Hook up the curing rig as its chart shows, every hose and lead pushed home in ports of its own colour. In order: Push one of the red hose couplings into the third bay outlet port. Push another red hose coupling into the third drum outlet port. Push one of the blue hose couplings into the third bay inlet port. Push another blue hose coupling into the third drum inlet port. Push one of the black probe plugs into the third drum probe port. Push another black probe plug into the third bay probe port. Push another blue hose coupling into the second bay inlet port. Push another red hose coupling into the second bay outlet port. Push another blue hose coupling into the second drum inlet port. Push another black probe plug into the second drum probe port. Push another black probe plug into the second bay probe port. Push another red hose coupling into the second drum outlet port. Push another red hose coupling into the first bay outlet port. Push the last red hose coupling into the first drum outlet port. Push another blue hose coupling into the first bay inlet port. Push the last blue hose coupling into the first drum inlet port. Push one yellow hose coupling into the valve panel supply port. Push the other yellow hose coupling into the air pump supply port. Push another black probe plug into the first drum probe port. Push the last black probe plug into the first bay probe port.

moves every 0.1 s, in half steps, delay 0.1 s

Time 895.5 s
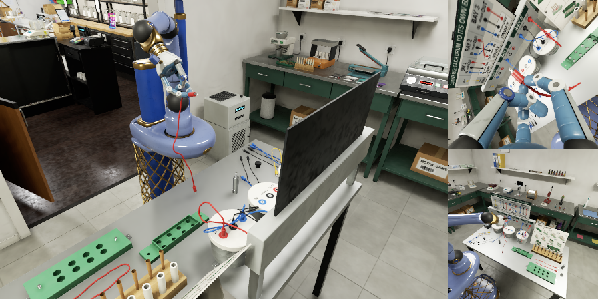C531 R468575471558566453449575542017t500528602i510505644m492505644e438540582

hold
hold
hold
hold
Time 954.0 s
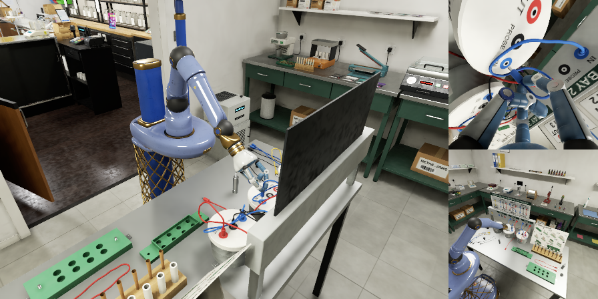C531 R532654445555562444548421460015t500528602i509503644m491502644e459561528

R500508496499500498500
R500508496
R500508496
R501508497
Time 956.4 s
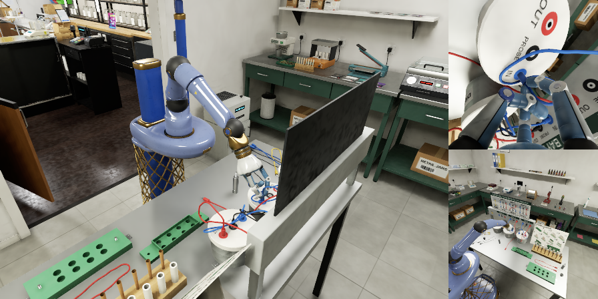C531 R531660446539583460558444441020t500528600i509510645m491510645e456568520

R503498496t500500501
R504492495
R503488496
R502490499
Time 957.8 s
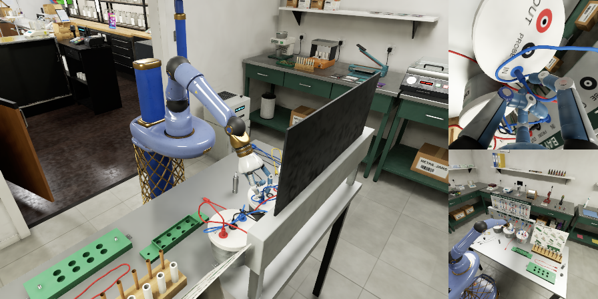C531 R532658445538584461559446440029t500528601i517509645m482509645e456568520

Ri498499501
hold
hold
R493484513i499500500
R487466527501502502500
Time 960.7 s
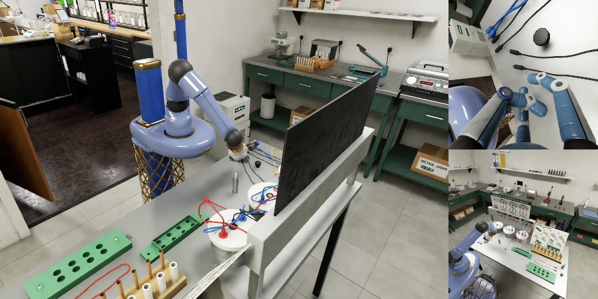C531 R521681537520577561476564427026t500528603i515509646m485509646e458571518

hold
R500500500
hold
hold
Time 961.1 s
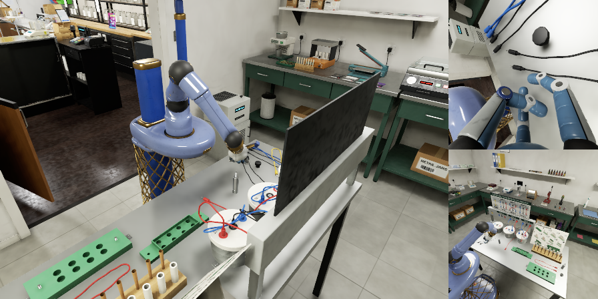C531 R521681537520577561476564427026t500528603i515509646m485509646e458571518

R505514518500496500500
R510528537500494500500
R515536546500492500500
R513534543500492500500
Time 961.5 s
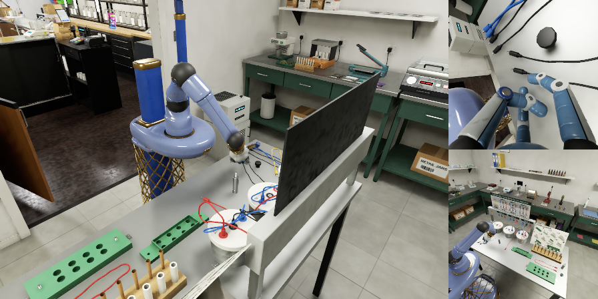C531 R523686544518576562479564426026t500528603i515509646m485509646e462574517

R508530529
R504524516
R500518504
R500514500
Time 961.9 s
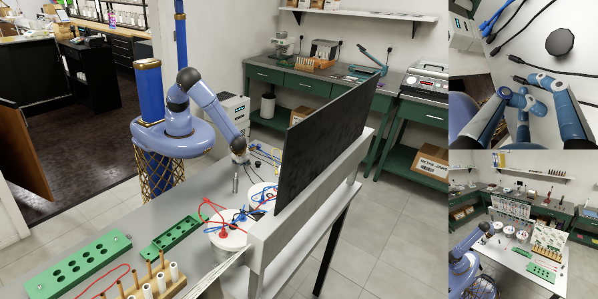C531 R524691548516576563481565426025t500528603i515508646m485508646e466578515

hold
Ri501504502m499504502
Ri502508504m498508504
Ri502510504m498511504
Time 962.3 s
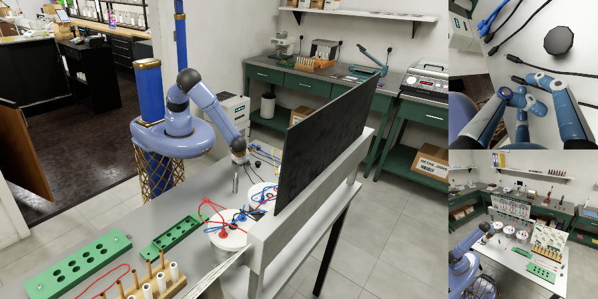C531 R524692547516576562481565426023t500528603i514505645m486505645e466578515

Ri490501501m510502501
Rt500500499i483495491m517495491
hold
Ri491499494m509499494
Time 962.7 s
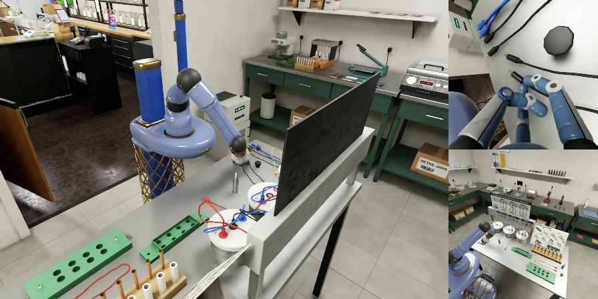C531 R524692547516576562481564426014t500528602i508504645m492503645e466578515

Ri492502496m509501496
Rt500500501
Ri491500496m509500496
hold
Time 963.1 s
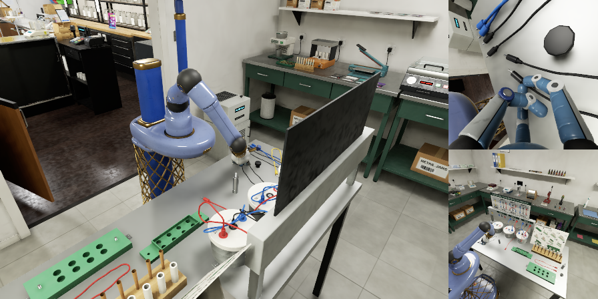C531 R524692548516576562481564426014t500528603i508504644m492503644e466578515

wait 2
R495480496
R490458489
R484426481495498498500
R481404476489494497500
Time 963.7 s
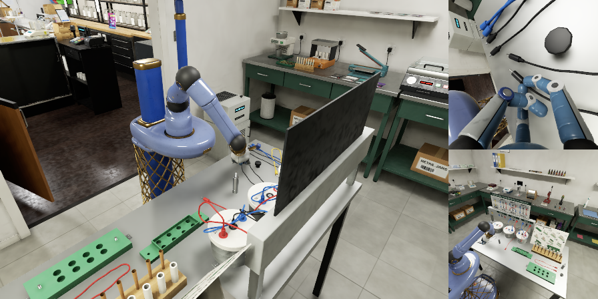C531 R523687546516577562481564426015t500528603i508504644m492504644e462572519

R480390474487492496500
R481388476484490495500e455424575
R483388475481490494500
R484388474478488493500
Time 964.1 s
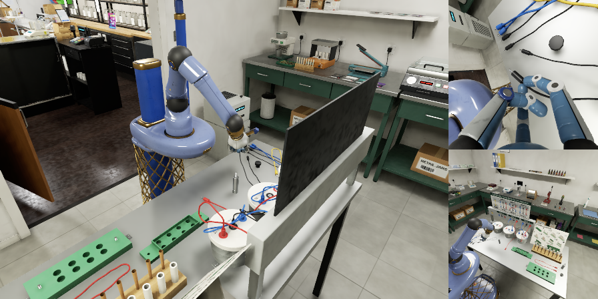C531 R519664540516583553487555418015t500528603i508504644m492504644e453555535

R487386475476488492500
R488386477476486492500
R488388477473486491500
R490388476472486490500
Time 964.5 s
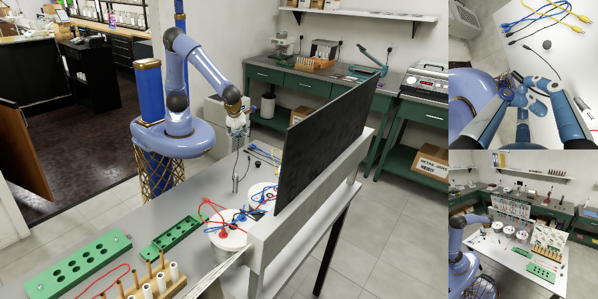C531 R516641534518590539498540408015t500528603i508504644m492504644e449544558

R489388479470484491500
R490390480470484491500
R493390477469484491500
R494390476468484490500
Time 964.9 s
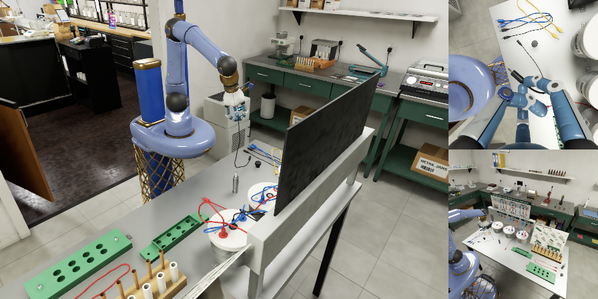C531 R514621530521595523508521403015t500528603i508505644m492504644e449541575

R497392472468484490500
R502394465465482489500e508504546
R512406449465482489500
R525426435465484489500
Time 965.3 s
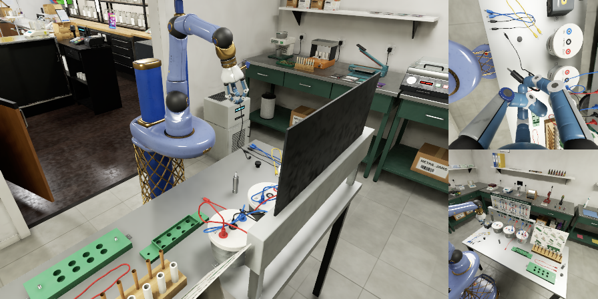C531 R514596522528596499522493403015t500528603i508505644m492504644e450541589

R537466420467484488500
R546504411467484488500
R547536408464484487500
R542554411464486487500
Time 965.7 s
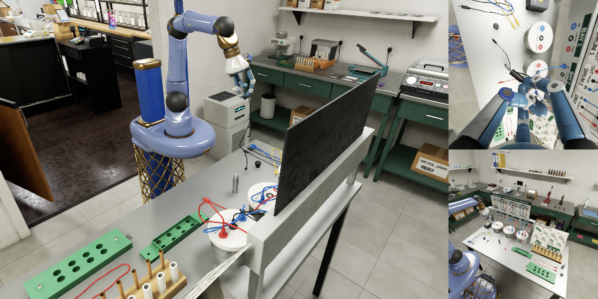C531 R522592505536591481531469410013t500528603i507505644m493504644e449540580

R536564416464486487500
R533568416466486486500
R528570416467486488500
R527574416467486488500
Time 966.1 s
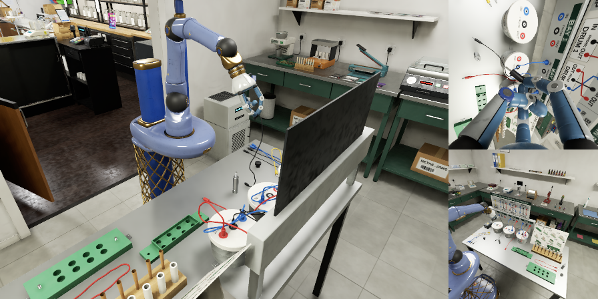C531 R528603489544583467536450422013t500528603i507505644m493504644e448541572

R527576416469488489500
R525578417472488490500
R523580418474488489500
R522586421475490490500
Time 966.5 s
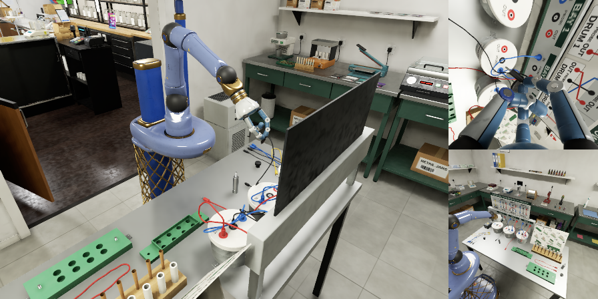C531 R535620470555571455539431439013t500528603i507505644m493504644e448546550

R520592429478492491500
R519598441480492492500
R512594458486494494500
R507584474489496497500
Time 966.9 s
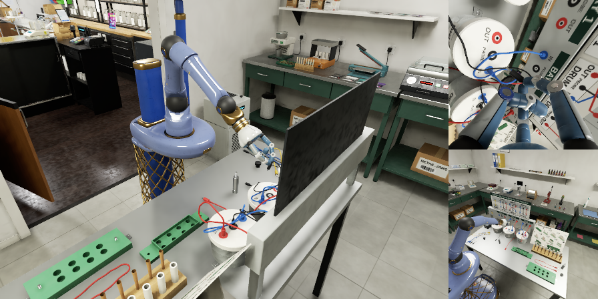C531 R539639456561561449539421452013t500528603i507505644m493504644e450557532

R503560489
R501538497
R500518500
R500510500
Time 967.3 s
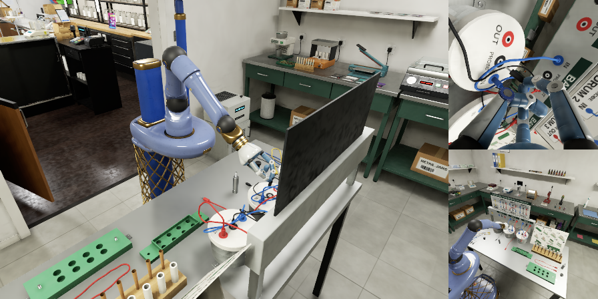C531 R539649454562559448539419456013t500528603i507505644m493504644e452561527

R500504500499502498500
hold
R500500500500500500500
hold
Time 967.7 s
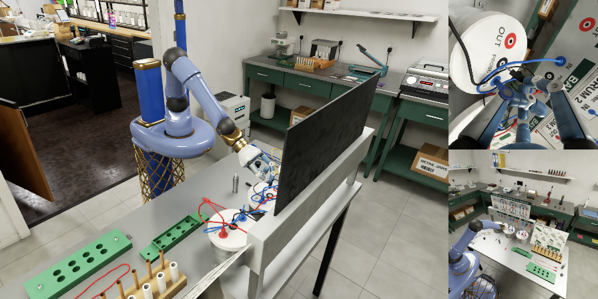C531 R540651454562558447538419456013t500528603i507505644m493504644e453561526

hold
hold
R498502501491500496500e508500503
R497506504482500491500
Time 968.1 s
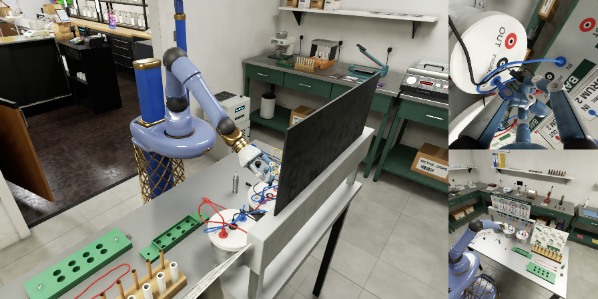C531 R540651454562558447538419456013t500528603i507505644m493504644e453561526

R498510505478500491500
R497512504478500491500
R499512503478500491500
R500510504477500490500
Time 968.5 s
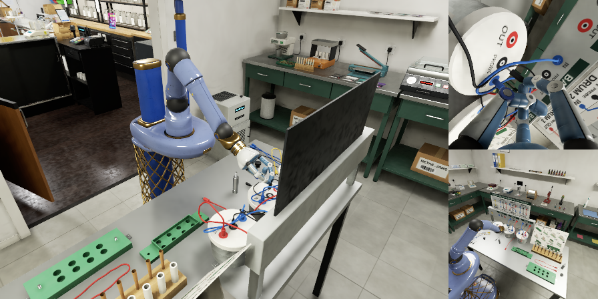C531 R539652454566545440533411469013t500528603i507505644m493504644e456563525

R498510505477502490500
R497510504478502491500
R500510500486500494500
R501510497
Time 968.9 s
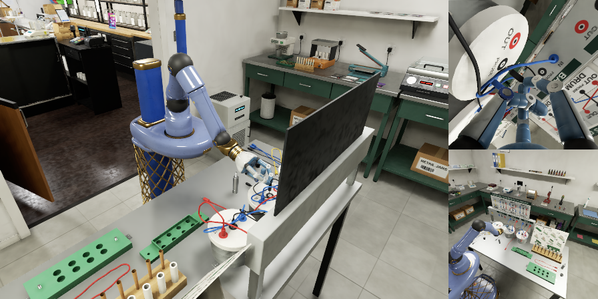C531 R539654455568531433527405484013t500528603i507505644m493504644e458567521

R502508495
R500508496
R501508497
R501508497
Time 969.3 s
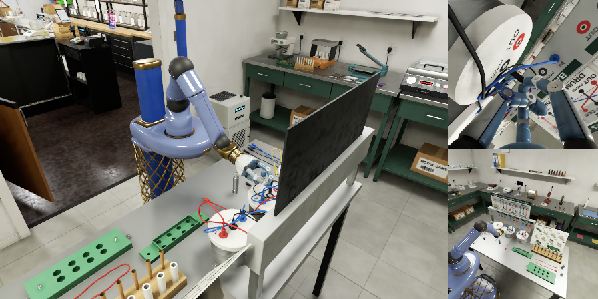C531 R539656454568530433527405485013t500528603i507505644m493504644e459569520

R502508499
R500508500
hold
hold
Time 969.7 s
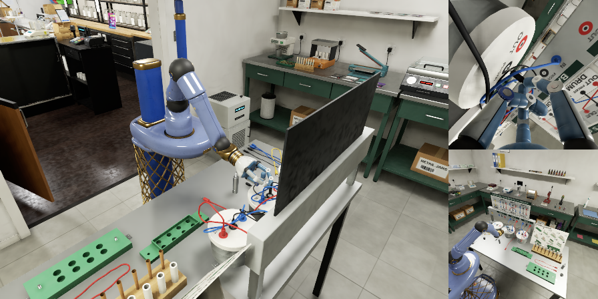C531 R539657454568530433526405485014t500528603i506506644m492505644e459570519

hold
hold
R501500502513502511500
R502498504524502521500t500500497
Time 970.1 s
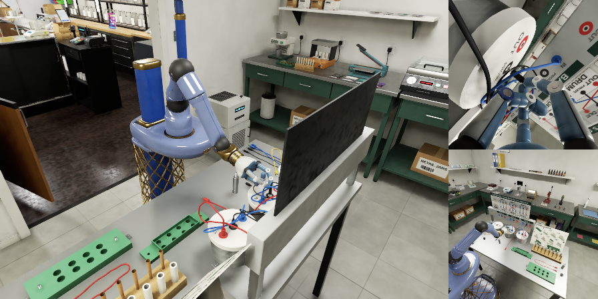C531 R539658454567533434529406482015t500528603i506507644m492505644e459569520

R502496504529502526500
R501498502529502526500m509497495
R502496499530502527500
R503496501532504526500
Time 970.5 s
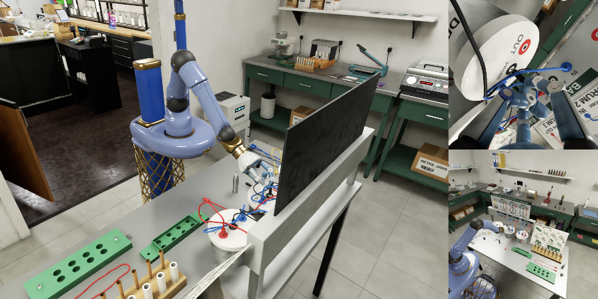C531 R539658454560554441542416466015t500528600i506507644m492505644e460563526

R503498501532504526500
R503502501532502526500
R502504499530502527500
R502508499528502524500
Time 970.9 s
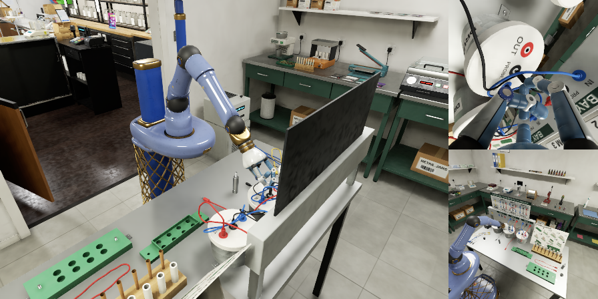C531 R539657454545578456556437447016t500528600i507507644m492507644e468561532

R500514500520502517500
R496520502
R496522505
R497522506
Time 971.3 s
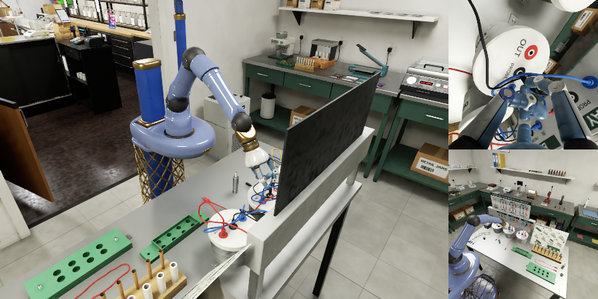C531 R539659455539584462560445441018t500528600i508508645m492508645e471562532

R497518506
R498512505501500502500m510492494
R501502502t500500501
R504494495t500500502
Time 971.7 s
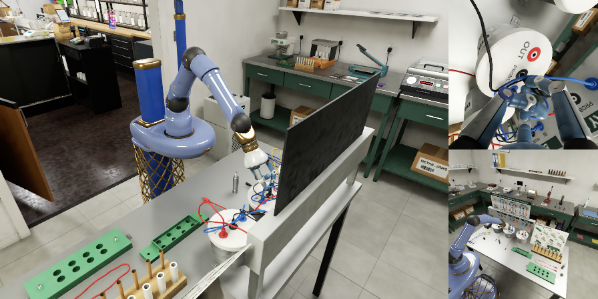C531 R538659455539584462560445441018t500528600i508508645m492509645e471562532

R504488495
R503484496
R502488499t500500501i489498494m511497494
Rt500500498i488498493m512498493
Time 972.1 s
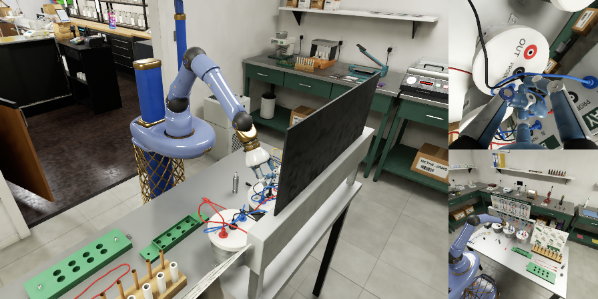C531 R539657455539584462560446441014t500528602i507505644m492504644e471562533

R500498500i487497493m513498493
Ri486496492m514498492
Ri504503499m496503499
Ri507504499m493504499
Rt500500501m492504499
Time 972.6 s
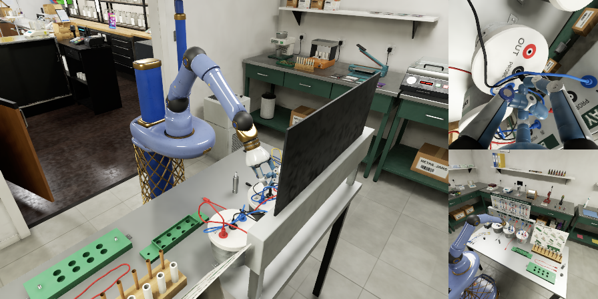C531 R539657454539584462560446441015t500528600i507506643m492505643e471562533

R500500500499500498500i509505501m491505501
Rt500500502i504502503m496502503
Rt500500502i502500503m500500503
hold
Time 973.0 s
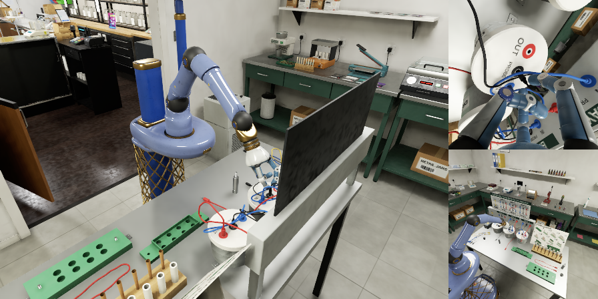C531 R539657454539584462560445441028t500528602i516510645m483510645e471562532

Rt500500498m502499501
hold
hold
R491482509
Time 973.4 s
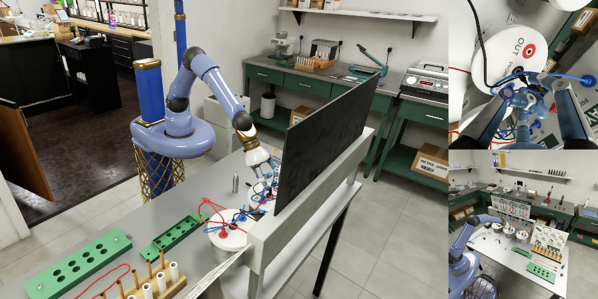C531 R539657454539584462560445441026t500528600i516509646m485509646e471562532

R484460522502500504500
R477438543513502511500t500500501
R478432558524504521500
R483454572536506531500t500500502
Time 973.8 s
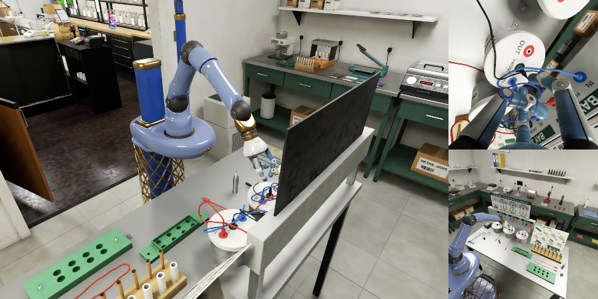C531 R535646462533589468562454437026t500528601i516509646m485509646e468556540

R488486578542508537500
R495522573546508541500
R499548564549508542500
R501568549550508544500
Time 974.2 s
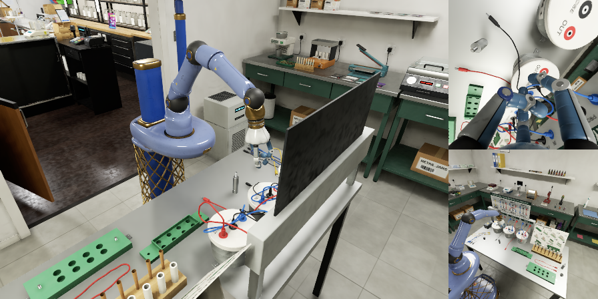C531 R533649478506600497565493425026t500528602i516509646m485509646e477561538

R501578540549508542500
R501588538546508541500
R501594533543506539500
R501592529533504530500
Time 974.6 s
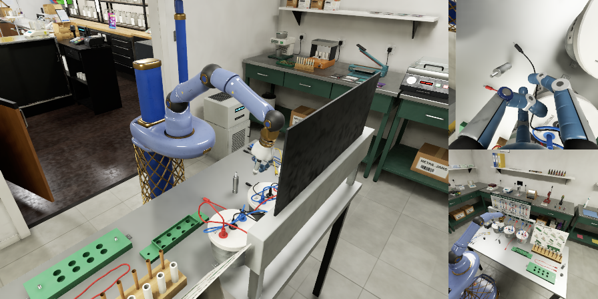C531 R532663486482595525558531425026t500528602i516509646m485509646e488577528

R499582523523504519500
R495560516512504510500
R497538508
R497518504
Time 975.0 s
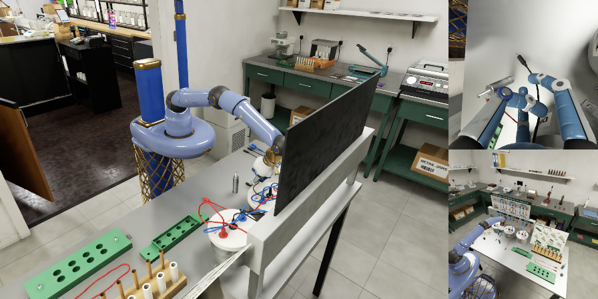C531 R532678490471587539551548429026t500528602i516509646m485509646e496597522

R499508503
R500504500
hold
hold
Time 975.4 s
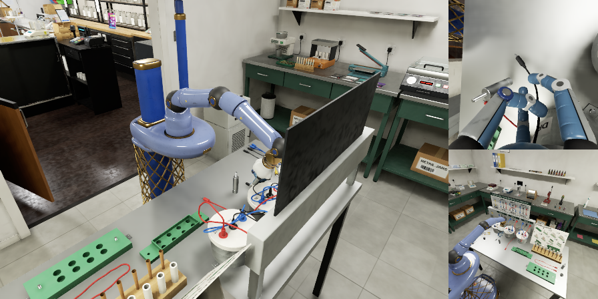C531 R532680491471588539552548429026t500528602i516509646m485509646e496598522

hold
R492518515500484500500
R485536528500468500500
R484544535500462500500
R485542532500464500500
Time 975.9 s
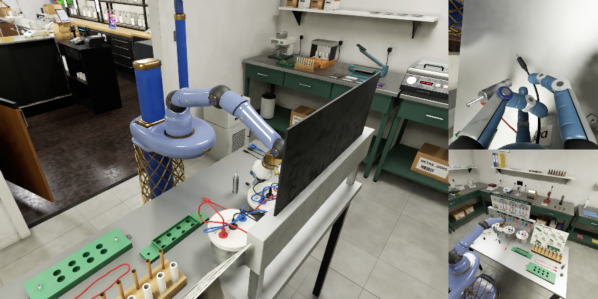C531 R530683493467588536559548435026t500528602i516509646m485509646e497596523

R490534523500478500500
R497526511
R501518502
R502514499
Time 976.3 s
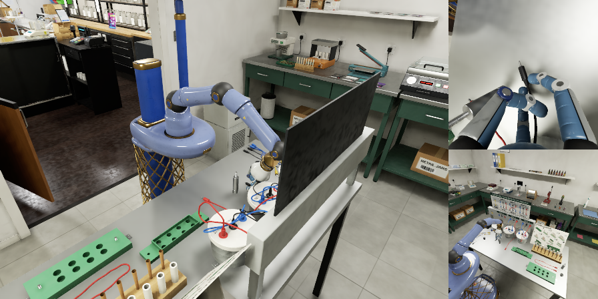C531 R528691498462587530569549446026t500528602i516509646m485508646e499595526

Ri499501501m500502501
R498508501500500500500i499503502m500505502
R498506501i498505503m499508503
Ri498507503m499510504
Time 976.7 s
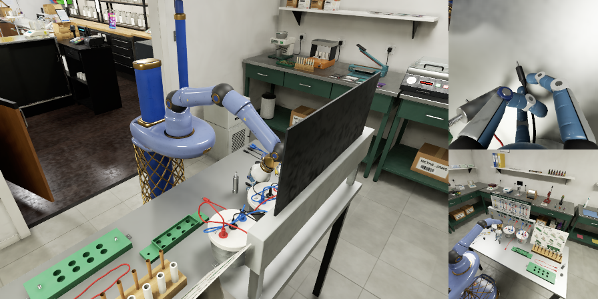C531 R528692498462588530569548446023t500528602i514506646m486506645e499596526

Ri500509503m499513503
Ri499509503m502512503
Ri483494491m517495491
hold
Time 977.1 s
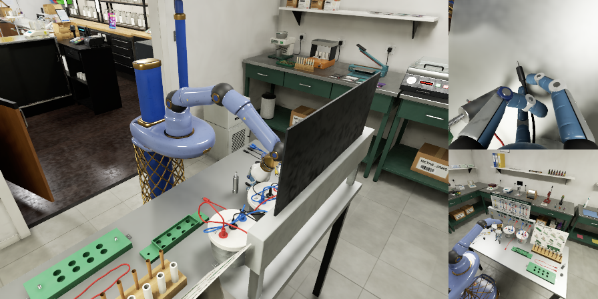C531 R528691498462588530569548446022t500528602i512507647m487508647e499595526

Ri489494493m510494493
Ri491497494m510497494
hold
Rm510499495
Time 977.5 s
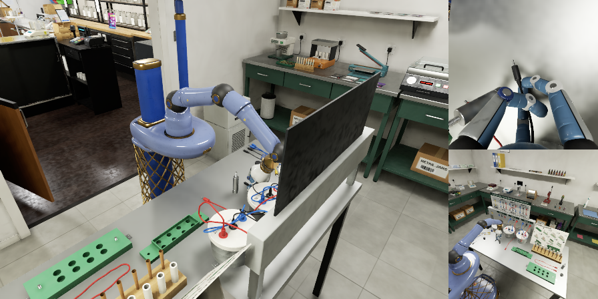C531 R528693498462587530569548446011t500528602i505502642m494503642e499596525

hold
Rt500500498
hold
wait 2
Ri493500498m508499498
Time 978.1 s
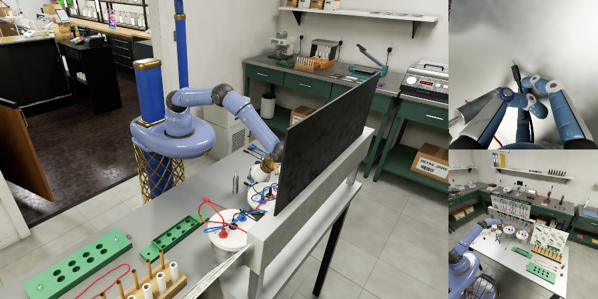C531 R528693498462587530569548446011t500528600i505502642m494503642e499596525

Rt500500501i509507504m493506504
Rm492505504
Rt500500502i508506503m492505503
Ri512508504m486508504
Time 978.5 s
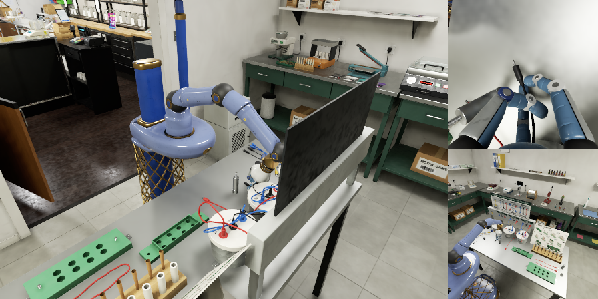C531 R528692498462588530569548446018t500528601i510505644m490505644e499596525

Ri514510505m485509505
Rt500500498i515512506m484510506
Ri514513505m486511505
Rm490511505
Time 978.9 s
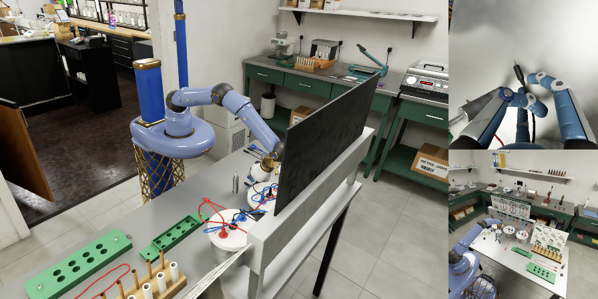C531 R528691498462588530569548446026t500528601i516508646m484507646e499596526

Ri509512504m493511504
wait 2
R500496500
R502476499
R505448497499500498500
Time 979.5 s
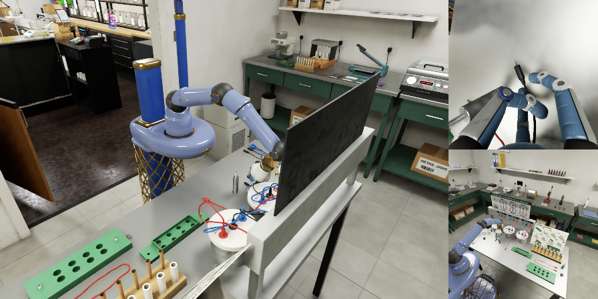C531 R528690498462588530569548446035t500528600i520514648m480513648e499594526

R509426495496500497500t500500502i491491497m507492497
R517418489495500494500i491489497m508491497
R527430482495500494500
R527474482497500495500i497497499
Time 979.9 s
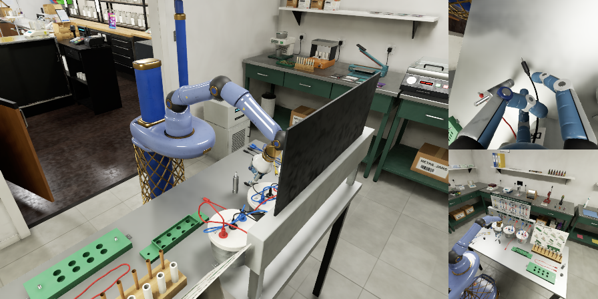C531 R531676496465590527570544445028t500528602i516510647m483510647e497587528

R521518489498500496500
R511534494
R502524499
R498512501
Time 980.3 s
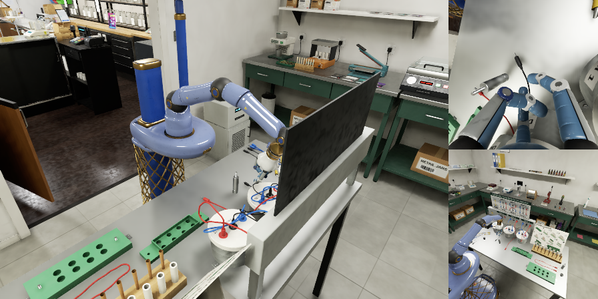C531 R535678494467591526571542444026t500528602i515508647m485509647e498591527

R498508501
hold
hold
hold
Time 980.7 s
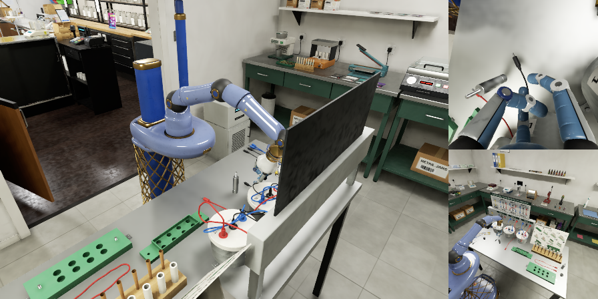C531 R534679494467591526571542444026t500528602i515508647m485509647e498591527

R485518510500498500500
R469538518
R461546525500498500500
R464542521
